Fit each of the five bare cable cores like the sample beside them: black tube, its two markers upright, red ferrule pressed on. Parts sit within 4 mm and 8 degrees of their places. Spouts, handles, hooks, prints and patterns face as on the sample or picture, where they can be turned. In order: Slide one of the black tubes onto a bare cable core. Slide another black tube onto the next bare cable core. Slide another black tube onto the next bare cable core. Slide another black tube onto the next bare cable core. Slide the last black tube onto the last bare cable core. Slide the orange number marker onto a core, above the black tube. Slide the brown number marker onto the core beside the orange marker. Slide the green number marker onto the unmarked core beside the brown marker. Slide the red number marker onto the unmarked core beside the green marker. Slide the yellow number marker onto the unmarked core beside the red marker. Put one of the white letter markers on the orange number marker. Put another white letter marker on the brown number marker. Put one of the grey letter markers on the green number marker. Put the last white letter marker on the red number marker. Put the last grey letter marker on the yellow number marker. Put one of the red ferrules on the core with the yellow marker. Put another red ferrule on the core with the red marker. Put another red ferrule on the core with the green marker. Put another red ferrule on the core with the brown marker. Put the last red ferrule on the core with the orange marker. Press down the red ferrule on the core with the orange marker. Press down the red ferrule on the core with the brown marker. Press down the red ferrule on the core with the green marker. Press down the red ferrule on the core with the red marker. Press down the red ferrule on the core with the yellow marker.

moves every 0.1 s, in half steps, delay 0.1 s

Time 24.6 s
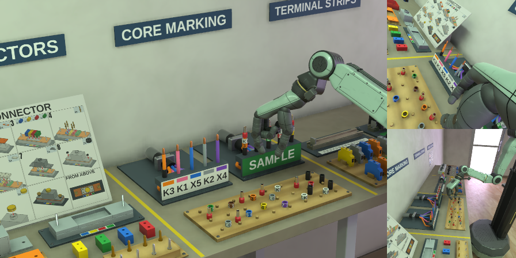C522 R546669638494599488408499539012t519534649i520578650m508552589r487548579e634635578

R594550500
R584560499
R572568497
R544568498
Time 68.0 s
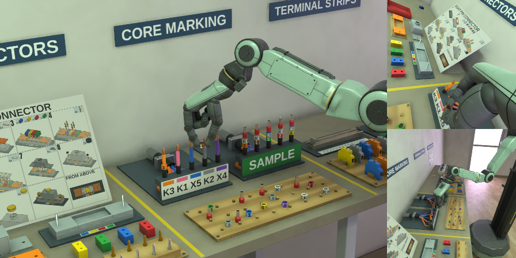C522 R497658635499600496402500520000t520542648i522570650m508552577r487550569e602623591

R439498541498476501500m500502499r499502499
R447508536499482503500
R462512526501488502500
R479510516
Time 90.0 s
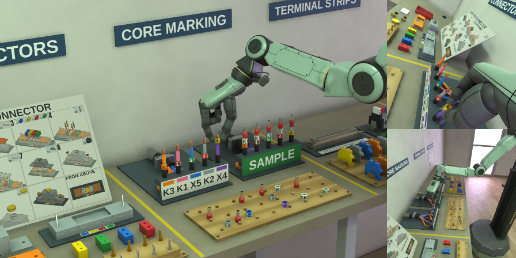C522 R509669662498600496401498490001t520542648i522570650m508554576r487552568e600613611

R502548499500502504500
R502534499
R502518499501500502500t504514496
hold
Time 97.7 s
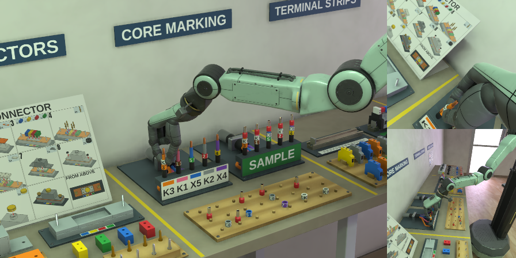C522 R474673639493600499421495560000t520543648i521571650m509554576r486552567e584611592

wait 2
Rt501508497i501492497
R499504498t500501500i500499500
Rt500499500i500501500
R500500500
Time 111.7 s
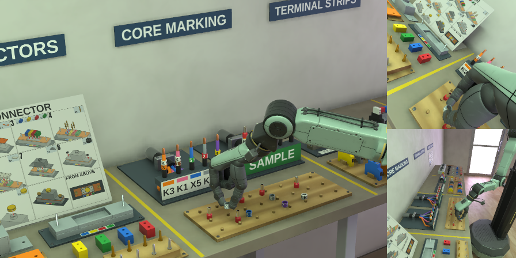C522 R514682599497600497420500560000t519543648i521570650m508552584r487549575e627634569

R474414557500502500500t503514496m500500496r500500497
R468426572m500500496r500501497
R464440582
R461454588m500501497r500501497
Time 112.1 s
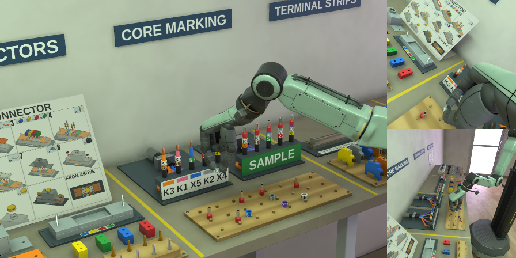C522 R508664613497600497421499561000t519543648i521571650m508552579r487549571e617632574

R460466594500502500500
R458476598
R458488598m500501499r500501498
R462500590
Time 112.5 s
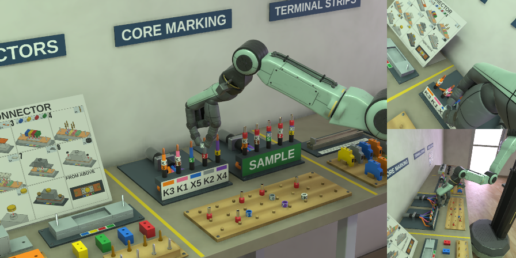C522 R499657634497600496421500561000t519543648i521571650m509553577r487550569e603625584

R468508577501502502500
R477510557
R485510536
R492508517
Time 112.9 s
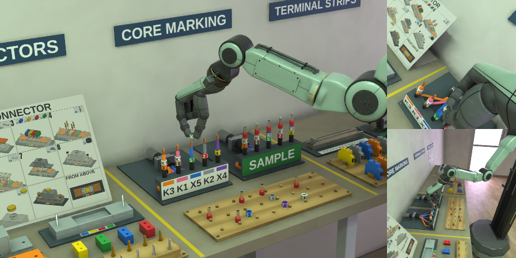C522 R492659649498600496421501562000t519543648i521571650m509554576r487551567e595618594

hold
hold
hold
R500500500
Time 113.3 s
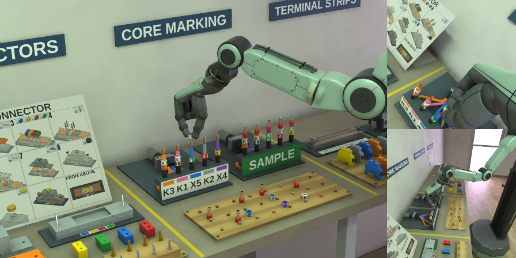C522 R492660650497600496422500562000t519543648i521571650m509554576r487551567e594617595

R500502500
R500508500500498500500
R500516500500496500500
R500530500503496501500
R502542499
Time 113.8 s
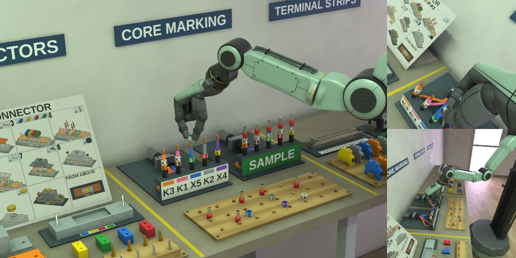C522 R492661650497600497421500561000t519543648i521571650m509554576r487551567e594617595

R501548497503500505500
R501550497504500507500
R502542499
R502528499501500502500
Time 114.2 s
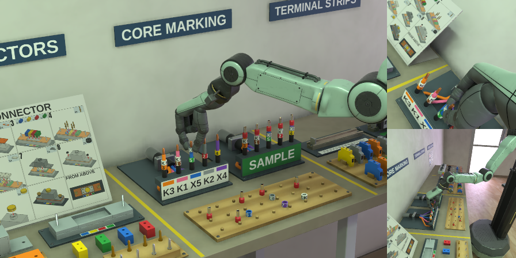C522 R492670650494600499420496560000t519543648i521571650m509554576r487551567e596619594

R500514500
Rt504514496r500501500
hold
hold
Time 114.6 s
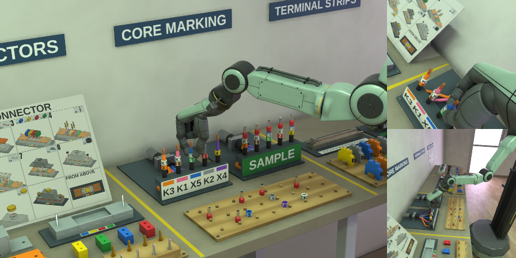C522 R492673650493600500420495560000t519543648i521571650m509554576r487551567e597620593

Rt502507498i501493498
Rt499500500i500501500r500499500
R500502500t500499500
Ri500501500
R500492500t500499500
R500478500i500501500
R500456500t500495500i499505500m500500501r500500501
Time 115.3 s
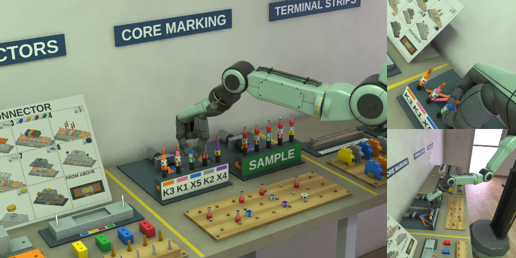C522 R492673650494600500420495560003t519541648i521573650m509554576r487551567e597620593

R502442499t500494500m500501504r500498506
R514444496m500498508r500497507
R532456491t501497500m500499505r500497508
R560476486499496498500m499499508r500500507
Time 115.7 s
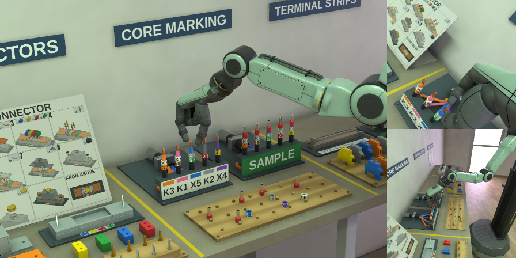C522 R493662650493600500420494560011t519536648i520578650m509554580r487549572e598620593

R583494478499490498500m499500506
R595508475499488498500m499500506r500501503
R600516475498488497500
R600522475498488497500
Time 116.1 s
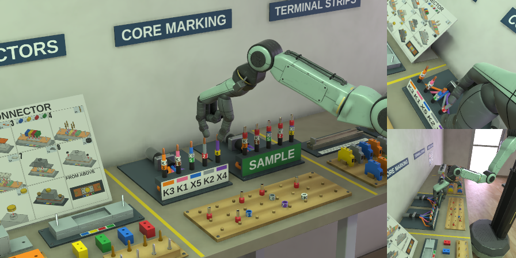C522 R510660646493600500417495555011t519535648i520578650m508552588r487549579e611627588

R598526476498488497500
R597530474498486497500
R597534474498486497500
R595540475498488497500
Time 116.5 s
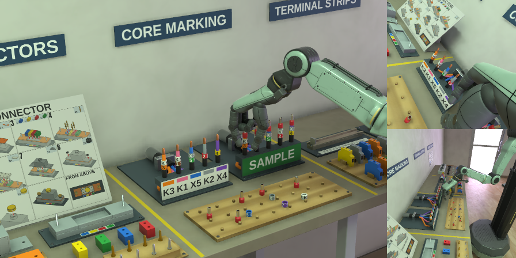C522 R531665640495600498412496547011t519535648i520578650m508552589r487549579e627634580

R594544476498488497500
R589548477498488497500
R583556478498488497500
R574566482498488497500
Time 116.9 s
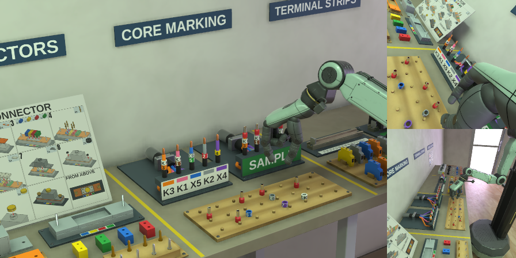C522 R552674635497600497408498539011t519535648i520578650m508552589r487549579e642636569

R561572485499490498500
R537570491
R516564495501498497500
R503546498
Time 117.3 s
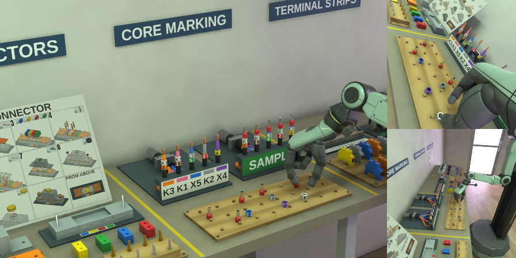C522 R565689631498600496405499533011t519535648i520578650m508552589r487549579e649636561

R500528500
R500512500
hold
hold
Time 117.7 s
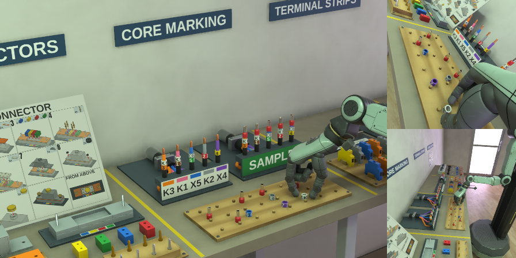C522 R565696631499600496405500532012t519535648i520578650m508552589r487549579e649636561

hold
Rt500501501i500498500
R498502501t500504500i501494500
Rt500508500
Rt500505500i501494500
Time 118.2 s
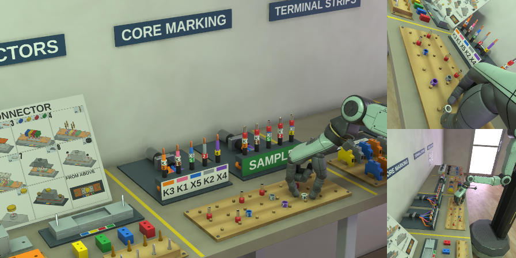C522 R565696631499600496405500532010t520536649i521577650m508553589r487549579e649636561

Rt500504500i501494500
Ri500497500
R502492499t501505499i501494498m500500499r500500499
R502480499t501511496i501489495m501500496r500500496
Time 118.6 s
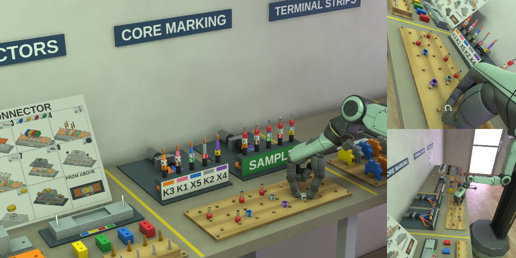C522 R565696631499600496405500532003t520540649i522572651m507553589r487549579e649636561

R498458501500502500500t501515495i502486495
R494438502500504500500m500500496r500500496
R481420507500508500500t501514496i502486496m500500496r500500497
R464410514500512500500m500500496r500500497
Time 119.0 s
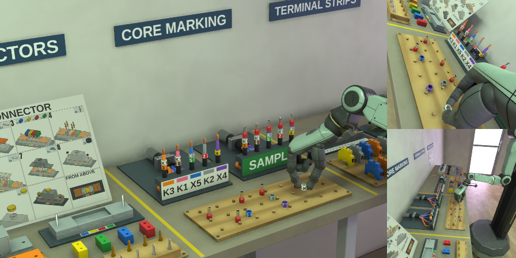C522 R565687631499600497406500534000t520542648i521570650m508553585r487549575e650636561

R447414521499516498500m500500496r500500497
R432424527497518499500m500500496r500501497
R420436531498518501500
R413448534500518500500m500500497r500501497
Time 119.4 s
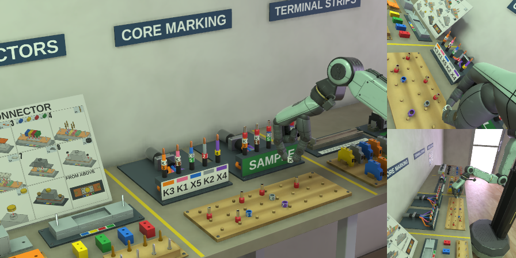C522 R554669635498600496410500544000t519542648i521570650m508553580r487549572e642636570

R408460534500518500500m500500497r500501497
R405468537501518502500
R403478538501518502500m500501498r500502498
R402484536501518502500
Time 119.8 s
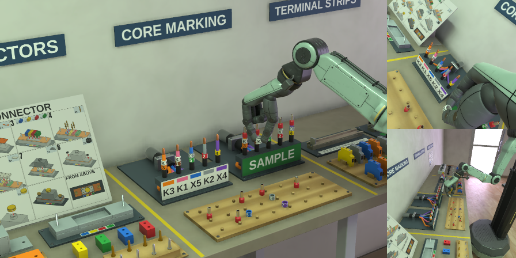C522 R534659643498600496418500557000t519542648i521570650m508553577r487550568e625633582

R400492537501518502500
R405502537501516502500
R417508533503514501500
R432510527503510501500
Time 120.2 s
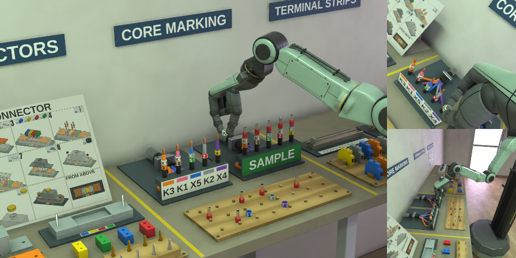C522 R512657651498600496426501567001t519542648i521570650m508554576r487552567e607625591

R455510519
R476510511
R490506504
hold
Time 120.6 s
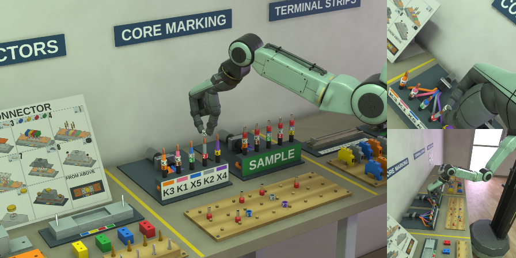C522 R501659656498600497429501570001t519542648i521570650m508554576r487552567e598620595

hold
hold
hold
hold
R501502502
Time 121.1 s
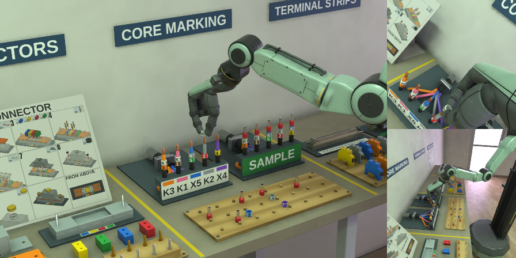C522 R500660656497600497429500570001t519542648i521570650m508554576r487552567e598620595

hold
hold
hold
R502508499
R503516501
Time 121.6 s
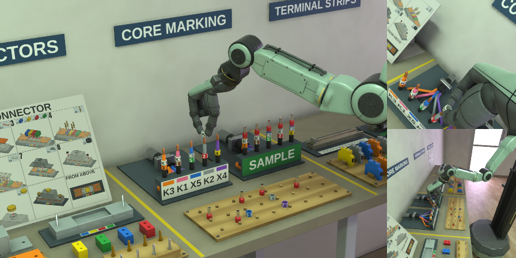C522 R501660656497600497429500570001t519542648i521570650m508554576r487552567e599620595

R502530499501500502500
R499540498502500503500
R501548497503500505500
R503550498505500504500
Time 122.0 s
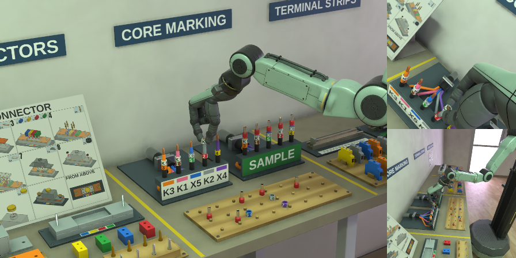C522 R501667656496600498429498570001t519542648i521570650m508554576r487552567e600621594

R502540499504500502500
R502528499501500502500
R502516499501500502500
hold
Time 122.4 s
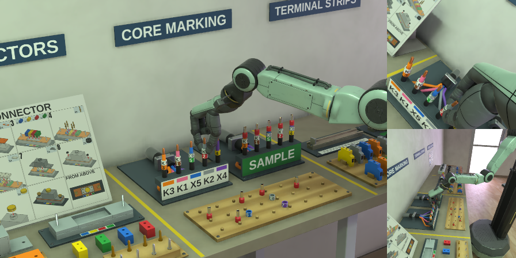C522 R501673656493600501429495570001t519542648i521570650m508554576r487552567e602622592

hold
R500504500t501509497i501491497
Rt500502499i500498499
Rt500499500i500501500
R500500500
R500492500t500499500i500501500
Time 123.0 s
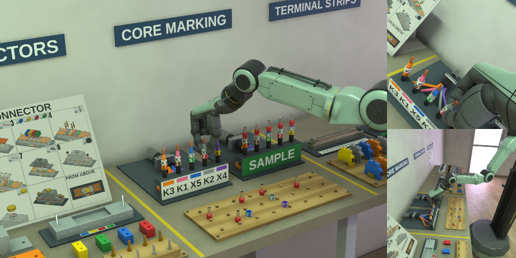C522 R501673656493600501429494570003t519541648i521572650m508554576r487552567e603623592

R500478500t500499500
R500456500t500496500i499503500
R502440499t500494500i499506500m500498504r500498505
R514444491500502500500m500499504r500497507
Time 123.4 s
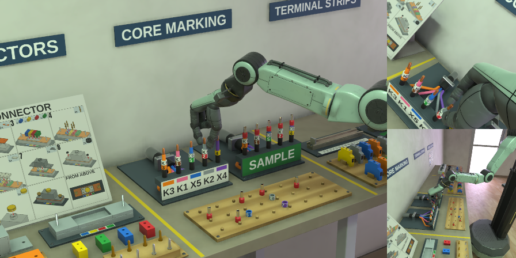C522 R501667656493600501429494570006t519538648i521574650m508554576r487552567e602623592

R532458482499508498500m500499509r500497509
R555482468497520499500m500501506r500499507
R575504457497530499500m500500504r500499505
R585524451498534497500m500500503r500500503
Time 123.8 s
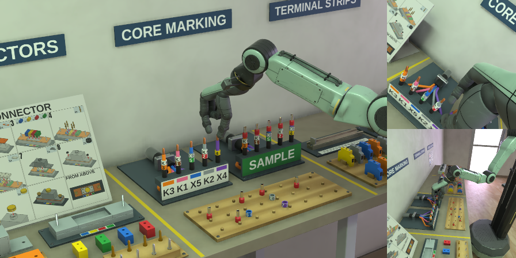C522 R510660651493600501437495577012t519535648i520579650m508553584r487549577e607625589

R585534451498534497500m500500503
R582544453496536498500r500500501
R578550455496536498500m499500503
R575558457496536498500
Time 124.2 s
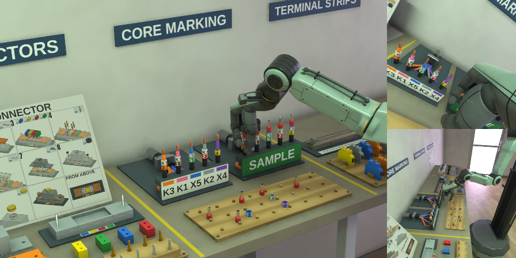C522 R528667640494600501459497591012t519534648i520578650m508553587r487548579e621632578

R571566460498536497500
R560576467498536497500m500500501
R547584473496532498500
R528578485498518497500
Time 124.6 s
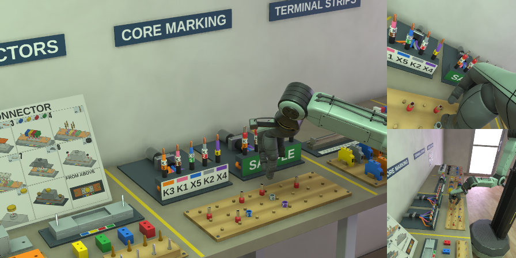C522 R542682632495600500485499599012t519534648i520579650m508552589r487548579e632635571

R510566494499506498500
R502546499500502500500
R502528499
R500512500
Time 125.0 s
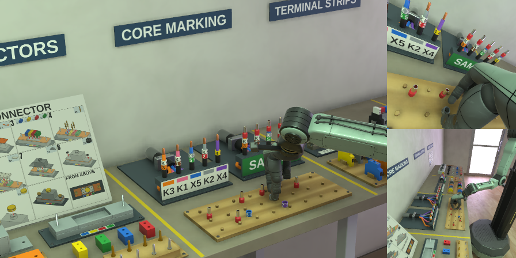C522 R545695631495600500491500600012t519534648i520579650m508552589r487548579e635636570

hold
R500500500
hold
Rt500501501i500497500
R500500500t501504501i501494500
R500502500t501508500i501494500
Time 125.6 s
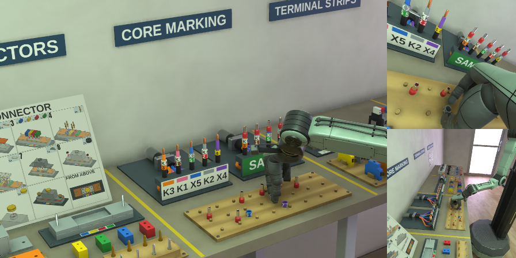C522 R545696631495600500491500600012t519534648i520578650m508552589r487548579e635636570

Rt501506500i501493500
Rt500506500
Rt500503499i501495499
Rt500509497i501491497m500500497r500500498
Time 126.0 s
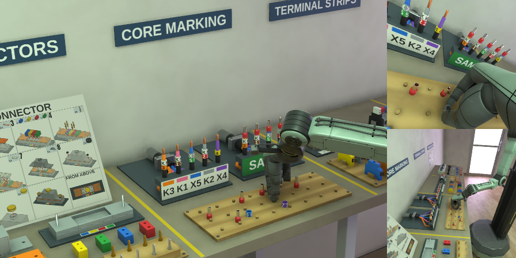C522 R545696631495600500491499600003t520540649i521572651m508552590r487548579e635636570

R500492500t501514495i502485495m500500496r500500496
R500478500t502515495i502486495
R498458501500494500500t503515495i503484494m500500496r500500496
R498444501500488500500m500500496r500500497
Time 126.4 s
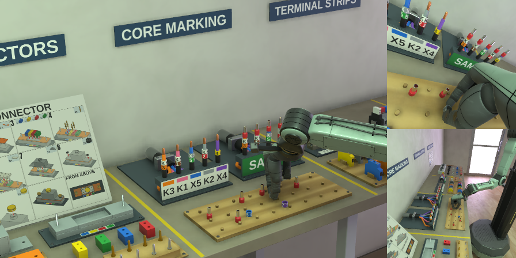C522 R545694631495600500491500600000t519542648i521570650m508553586r487548576e635636570

R495442503500478500500m500500496r500500497
R493446507499468498500i502486495m500500496r500501497
R490452511499464498500
R489454512500462500500m500500496r500501497
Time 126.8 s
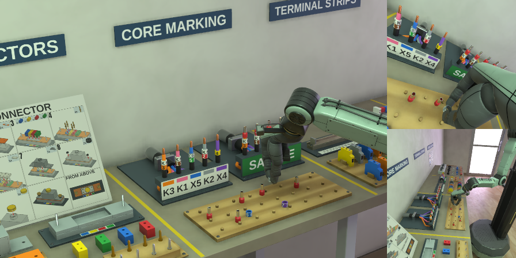C522 R544682631496600499475500597000t519542648i522570650m508553581r487549572e636636569

R485456514501462502500
R484458515500464500500m500500497r500501497
R480462517500464500500m500501498
R477464519500464500500
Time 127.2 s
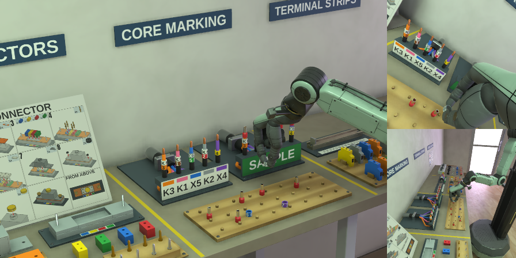C522 R541672634497600498448500586000t519542648i522570650m508553578r487550569e635636571

R476466522498464501500t504515495m500501499r499502499
R473468524498464501500
R471472525500464500500
R469476526500462500500
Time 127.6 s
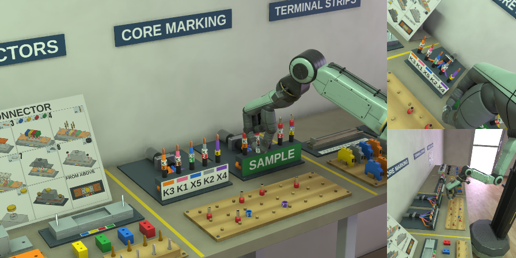C522 R535664639497600497427500568001t520542648i522570650m508554576r486552567e629634577

R468478528500462500500
R467480530500464500500
R467484530500464500500
R467488530498464501500
